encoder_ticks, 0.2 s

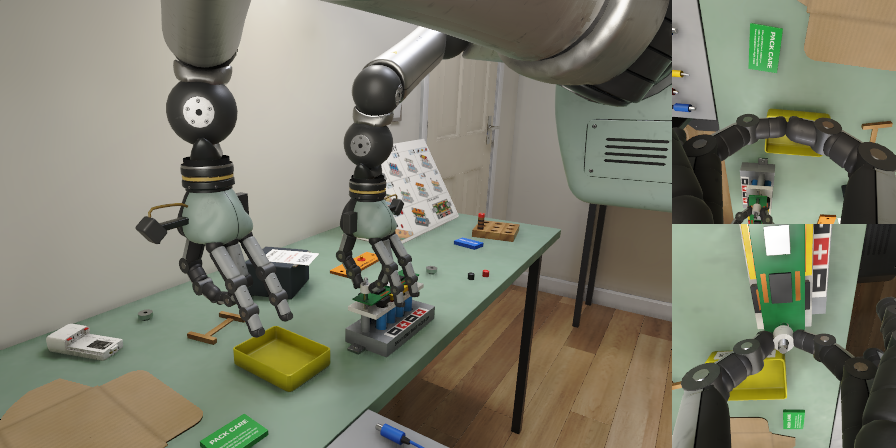R joints 102 -10 -111 94 -66 9 14, 406 120 118, 1 -1 -100, -100 0 -1, 12, tips 0 -16 144, 23 79 145, 0 14 146, -23 78 145. L joints 119 69 -124 115 -80 6 -47, 442 398 175, -1 0 -100, 100 0 -1, 0, tips 0 10 128, 23 -91 138, 0 -4 130, -23 -91 138. Torso joints 744. Base. Camera -1 737 428, 58 -77 -27, -80 -60 -1
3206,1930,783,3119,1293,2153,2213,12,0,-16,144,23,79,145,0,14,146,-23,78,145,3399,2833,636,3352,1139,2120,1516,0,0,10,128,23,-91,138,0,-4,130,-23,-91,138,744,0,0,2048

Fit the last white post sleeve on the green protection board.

3199,1928,778,3117,1297,2146,2212,0,0,-7,141,23,79,145,0,-1,140,-23,78,145,3399,2833,636,3352,1139,2120,1516,0,0,9,128,23,-91,138,0,-2,129,-23,-91,138,744,0,0,2048
